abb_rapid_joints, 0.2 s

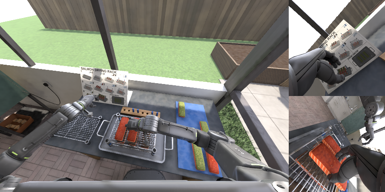R joints 35 25 -73 116 29 -61 -5, 371 66 125, 27 0 -96, 16 99 4, 42, tips 13 11 105, 20 65 105, 6 65 105, -8 35 47, -18 35 42. L joints 2 59 -18 111 22 -34 36, 529 331 177, 39 -1 -92, -91 14 -39, 27, tips 13 -19 105, 20 -59 105, 6 -59 105, -8 -34 56, -18 -33 50. Torso joints 874. Base. Head 0 49. Camera 131 2 702, 66 0 -75, 0 -100 0
T_ROB_R: MoveAbsJ [34.9,24.7,-72.9,116.5,28.6,-60.8,-4.6], vmax, fine, tool0;
T_ROB_R: g_MoveTo 42.1;
T_ROB_R: Set_thumb [13.1,10.5,104.7];
T_ROB_R: Set_index [20.5,65.3,105.4];
T_ROB_R: Set_middle [5.8,65.1,105.1];
T_ROB_R: Set_ring [-8.0,35.3,46.8];
T_ROB_R: Set_little [-18.3,35.2,42.4];
T_ROB_L: MoveAbsJ [1.6,59.3,-17.8,111.2,22.4,-34.4,36.3], vmax, fine, tool0;
T_ROB_L: g_MoveTo 26.6;
T_ROB_L: Set_thumb [12.7,-19.5,104.7];
T_ROB_L: Set_index [20.2,-58.7,105.2];
T_ROB_L: Set_middle [5.5,-58.7,105.0];
T_ROB_L: Set_ring [-8.3,-33.5,55.6];
T_ROB_L: Set_little [-17.8,-32.7,49.9];
Set_torso [874.2];
Set_base [0.0,0.0,0.0];
Set_head [0.0,48.7];

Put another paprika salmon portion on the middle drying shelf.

T_ROB_R: MoveAbsJ [34.0,24.8,-73.2,115.9,27.4,-59.6,-4.5], vmax, fine, tool0;
T_ROB_R: g_MoveTo 27.2;
T_ROB_R: Set_thumb [13.6,26.0,102.8];
T_ROB_R: Set_index [18.9,57.8,104.5];
T_ROB_R: Set_middle [5.4,57.6,103.3];
T_ROB_R: Set_ring [-8.1,35.0,47.0];
T_ROB_R: Set_little [-18.0,35.2,42.3];
T_ROB_L: g_MoveTo 26.8;
T_ROB_L: Set_thumb [12.9,-19.0,104.7];
T_ROB_L: Set_middle [5.7,-59.3,105.1];
T_ROB_L: Set_ring [-8.4,-33.5,55.0];
T_ROB_L: Set_little [-17.5,-32.6,49.9];
Set_base [0.0,-0.1,0.0];
